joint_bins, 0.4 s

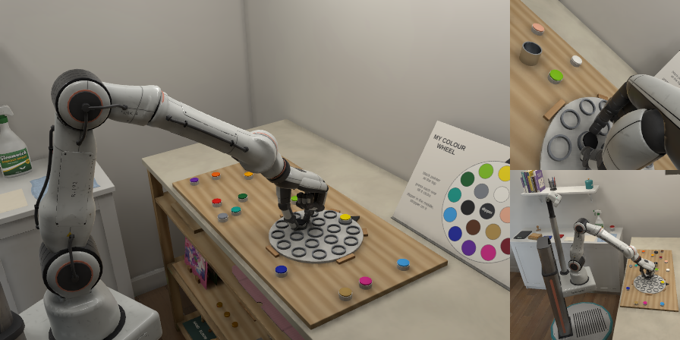R joints 29 9 116 18 23 -39, 594 -242 46, 2 -1 -100, 96 -28 2, 11, tips 21 45 176, 22 89 177, 10 64 89, -15 61 80, -31 59 73. Torso joints 401. Base. Camera -442 -905 805, 71 55 -44, 58 -81 -7

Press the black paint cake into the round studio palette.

128 124 124 117 136 135 21 126 110 133 126 145 134 128 128 128 128 128 128 128 128 128 128 128 128 128
